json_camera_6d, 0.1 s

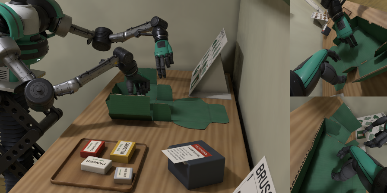R -32 18 1492, 11 98 19, 40 -22 89, 59, tips 15 9 125, 23 84 126, 6 82 125, -10 40 66, -21 39 60. L 74 -102 1588, 16 94 31, 4 -32 95, 57, tips 15 -11 124, 24 -82 125, 6 -84 125, -10 -40 66, -21 -39 60. Base. Camera 533, 2 -95 -32
{"right": {"position": [-0.032, 0.018, 1.492], "rotation": [-0.910, 0.021, 0.414, 0.399, -0.218, 0.890], "gripper": 0.059, "thumb": [0.015, 0.009, 0.125], "index": [0.023, 0.084, 0.126], "middle": [0.006, 0.082, 0.125], "ring": [-0.010, 0.040, 0.066], "little": [-0.021, 0.039, 0.060]}, "left": {"position": [0.074, -0.102, 1.588], "rotation": [-0.986, 0.140, 0.091, 0.042, -0.317, 0.947], "gripper": 0.057, "thumb": [0.015, -0.011, 0.124], "index": [0.024, -0.082, 0.125], "middle": [0.006, -0.084, 0.125], "ring": [-0.010, -0.040, 0.066], "little": [-0.021, -0.039, 0.060]}, "base": [0.000, 0.000, 0.000]}

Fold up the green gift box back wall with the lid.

{"right": {"position": [-0.031, 0.020, 1.493], "rotation": [-0.910, 0.021, 0.413, 0.399, -0.218, 0.891], "gripper": 0.051, "thumb": [0.015, 0.014, 0.125], "index": [0.023, 0.079, 0.126], "middle": [0.006, 0.077, 0.125], "ring": [-0.010, 0.041, 0.066], "little": [-0.021, 0.039, 0.060]}, "left": {"position": [0.084, -0.091, 1.589], "rotation": [-0.985, 0.144, 0.097, 0.047, -0.316, 0.948], "gripper": 0.049, "thumb": [0.015, -0.015, 0.124], "index": [0.024, -0.077, 0.125], "middle": [0.006, -0.079, 0.125], "ring": [-0.010, -0.040, 0.066], "little": [-0.021, -0.039, 0.059]}, "base": [0.000, 0.000, 0.000]}
